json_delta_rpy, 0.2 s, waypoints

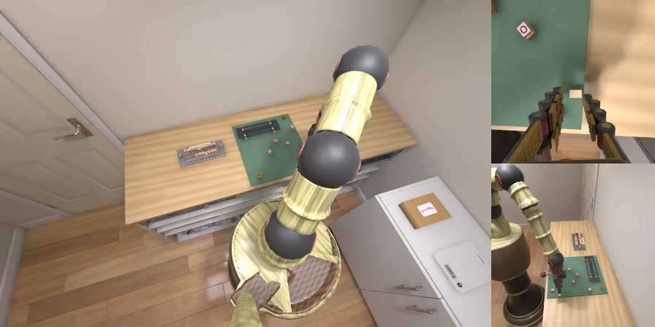R 282 -504 81, 1 2 -100, -29 -96 -2, 28. Base. Camera 25 142 1016, 38 -30 -88, -62 -79 0

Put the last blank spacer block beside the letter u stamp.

{"arm": {"position": {"x": -2.9, "y": -5.0, "z": -18.0}, "rotation": {"roll": -0.8, "pitch": 0.6, "yaw": -2.8}}, "base": {"forward": 0.0, "left": -0.1, "turn_left": 0.0}}
